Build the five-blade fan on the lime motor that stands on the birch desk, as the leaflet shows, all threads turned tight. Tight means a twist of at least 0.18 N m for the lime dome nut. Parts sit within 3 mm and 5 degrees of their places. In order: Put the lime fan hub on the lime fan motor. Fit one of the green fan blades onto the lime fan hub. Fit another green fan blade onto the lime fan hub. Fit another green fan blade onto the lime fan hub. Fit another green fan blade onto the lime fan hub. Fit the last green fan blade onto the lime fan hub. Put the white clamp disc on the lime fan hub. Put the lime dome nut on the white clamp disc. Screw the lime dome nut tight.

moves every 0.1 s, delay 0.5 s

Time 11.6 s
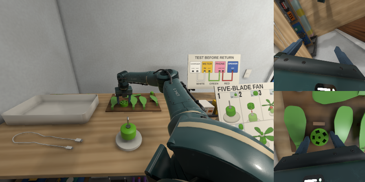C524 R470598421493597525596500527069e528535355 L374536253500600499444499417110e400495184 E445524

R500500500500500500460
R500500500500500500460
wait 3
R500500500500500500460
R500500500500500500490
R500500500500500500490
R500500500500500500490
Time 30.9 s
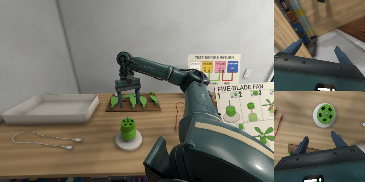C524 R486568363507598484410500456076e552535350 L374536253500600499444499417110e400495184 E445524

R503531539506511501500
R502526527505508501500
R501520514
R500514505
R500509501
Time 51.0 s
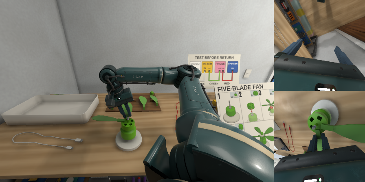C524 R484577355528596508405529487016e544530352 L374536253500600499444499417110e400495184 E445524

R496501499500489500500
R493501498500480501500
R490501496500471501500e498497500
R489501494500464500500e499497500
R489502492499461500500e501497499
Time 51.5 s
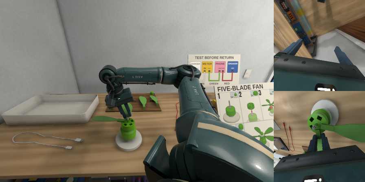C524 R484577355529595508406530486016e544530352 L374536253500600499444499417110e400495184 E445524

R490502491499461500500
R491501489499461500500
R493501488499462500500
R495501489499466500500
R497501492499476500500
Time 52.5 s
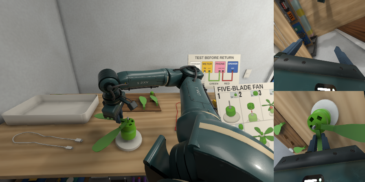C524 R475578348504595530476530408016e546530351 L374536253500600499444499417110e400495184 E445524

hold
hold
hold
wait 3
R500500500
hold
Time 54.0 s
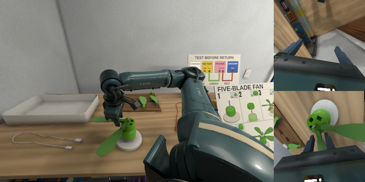C524 R475578347501595530485530406034e547531351 L374536253500600499444499417110e400495184 E445524

R523490543495525502500
R527495550494530502500e513509496
R527497553494532502500e509505497
R527500554495532503500e507505498
R528504553496532504500e504505499
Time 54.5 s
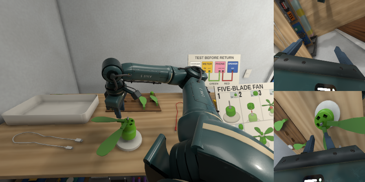C524 R478569352503596527475527407034e549531350 L374537253500600500444499417110e400495184 E445524

R527513551496532504500e503504499
R524521550497533505500
R522527547498532505500
R520531543498529505500
R516529535499524504500
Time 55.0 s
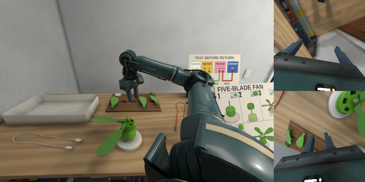C524 R490567376508599513431515429034e555535349 L374537253500600500444499417110e400495184 E445524

R512525526499518503500
R507520515500511502500
R502515506
R500510501501501500500
R500506500
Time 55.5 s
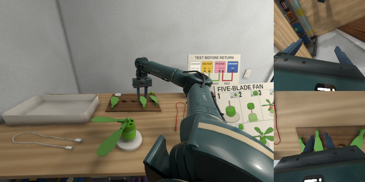C524 R504579404502600501401502483034e554537349 L374536253500600500444499417110e400495184 E445524

R500503500
hold
hold
hold
hold
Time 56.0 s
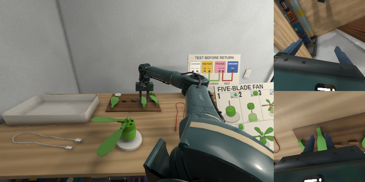C524 R506588410500600500400500497034e553538350 L374537253500600499444499417110e400495184 E445524

R500504500
R500509499
R501515499
R500518500
R500516500
R500511500
hold
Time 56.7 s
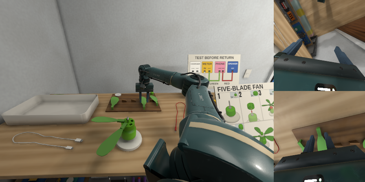C524 R506590410500600500400500497034e553538350 L374537253500600499444499417110e400495184 E445524

hold
R500500500
hold
R500500500500500500466
hold
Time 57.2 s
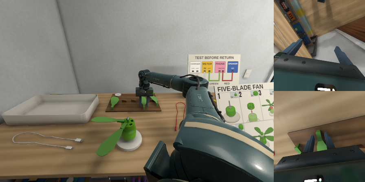C524 R506597409500600500400500497034e553540350 L374537253500600499444499417110e400495184 E445524

hold
hold
hold
hold
hold
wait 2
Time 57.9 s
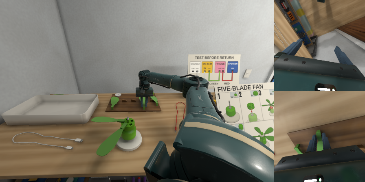C524 R506597409500600500400500497019e553540350 L374537253500600499444499417110e400495184 E445524

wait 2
R500498500
R500494500
R500487500
R499479499
R497468493
R493460485500499499500
R488455475499498499500
R484455467499497500500
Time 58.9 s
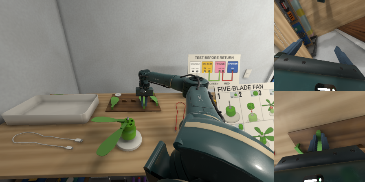C524 R506597409500600500400500497014e553540350 L374537253500600499444499417110e400495184 E445524

R482460460500496500500
R480467455500496500500e504493497
R478479450499497500500
R476491446499497500500
R476500446499497500500
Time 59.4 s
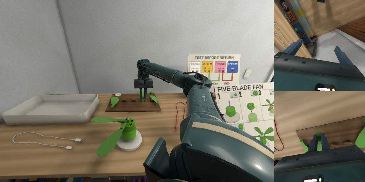C524 R504578403500600500400500495014e555538349 L374537253500600499444499417110e400495184 E445524

R476504447499497500500
R479507453498497501500
R484509463498498501500
R490511478
R495512491
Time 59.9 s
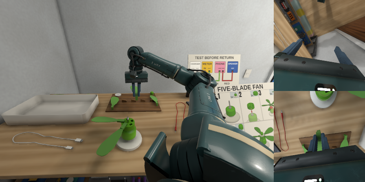C524 R494563381500600501401500490014e557536348 L374537253500600499444499417110e400495184 E445524

R499510498
R500507499
hold
R500501500
hold
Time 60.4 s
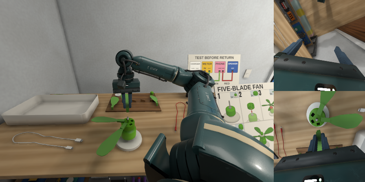C524 R484567356500600500401500485014e555535349 L374537253500600499444499417110e400495184 E445524

hold
hold
R501502496
R502504493501500500500
R502506492501500501500
R501507494
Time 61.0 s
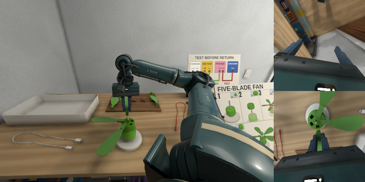C524 R483570356500600500401500485014e556536349 L374536253500600499444499417110e400495184 E445524

R501507497
R501507499
R500508500
R500509500
R500510500
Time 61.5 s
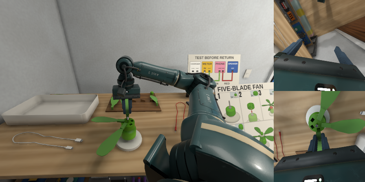C524 R484572353499600501401499485014e557537348 L374536253500600499444499417110e400495184 E445524

R500508500
R500505500
hold
hold
R499502500500495500500
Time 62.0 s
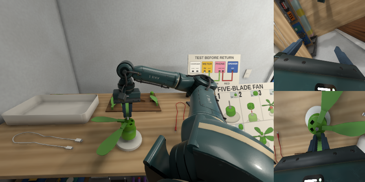C524 R484576353499600501401499485014e558539348 L374537253500600499444499417110e400495184 E445524

R497502500500489500500
R494502499500480500500
R492502497500471500500e495495502
R491502496500464501500e494494502
R491502494500461501500e494495502
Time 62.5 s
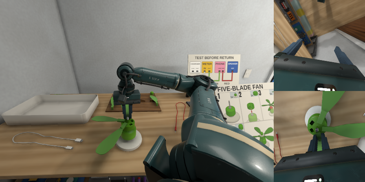C524 R484577353499600500401499484014e558539348 L374537253500600500444499417110e400495184 E445524

R492502493500461500500e494494502
R493502492500461500500
R495502491500463501500
R497502491499466501500
R498502494499475500500
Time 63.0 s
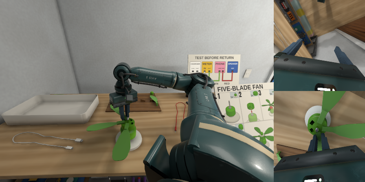C524 R480578351499600500421499439014e556537349 L374537253500600500444499417110e400495184 E445524

R499502496500485500500
R499502498500493500500
hold
hold
R500502500500500501520
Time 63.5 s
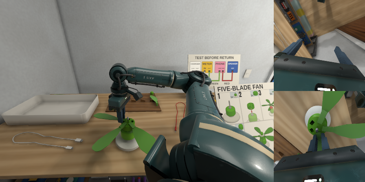C524 R478577347499600500471499404014e553535350 L374536253500600500444499417110e400495184 E445524

hold
R500502500
R500501500499501500500
hold
hold
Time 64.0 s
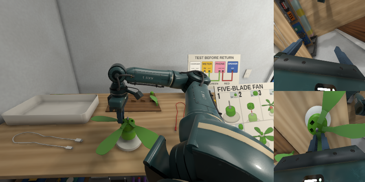C524 R477577346499600500486500401014e552535350 L374536253500600500444499417110e400495184 E445524

R500500500
R500494500
R499487502500501500500
R495479511501506500500
R491476522500513500500
R485482538500523500500e483484503
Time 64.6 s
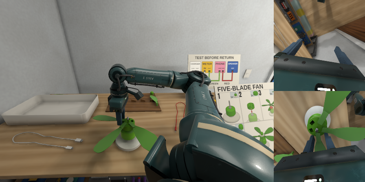C524 R478578346499600499485499401034e553535350 L374536253500600499444499417110e400495184 E445524

R479490552500532499500
R476496559501536499500
R476500561501537499500
R476507560501537500500
R476516559501538500500
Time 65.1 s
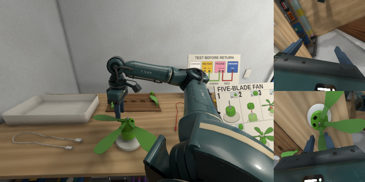C524 R476570351499600499476499403034e550532350 L374536253500600499444499417110e400495184 E445524

R478526556501538499500e452501501
R481533550502536499500
R485532540502530500500
R488529531501523500500
R493523518501513500500
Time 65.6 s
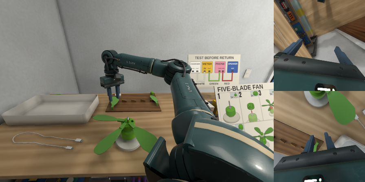C524 R463568381499600499422499437034e532525353 L374537253500600499444499417110e400495184 E445524

R497518508501506500500
R499511503
R499506500
R500503500
hold
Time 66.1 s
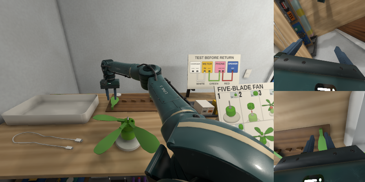C524 R454581404500600499401500488034e507530352 L374537253500600499444499417110e400495184 E445524

hold
hold
hold
R500505500
R500510501
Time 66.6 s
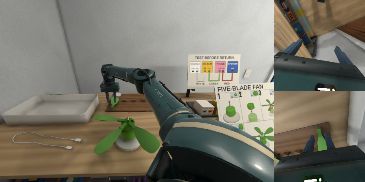C524 R452588407500600500400500497034e504534352 L374537253500600499444499417110e400495184 E445524

R499516501
R499518501
R500516500
R500511500
R500505500
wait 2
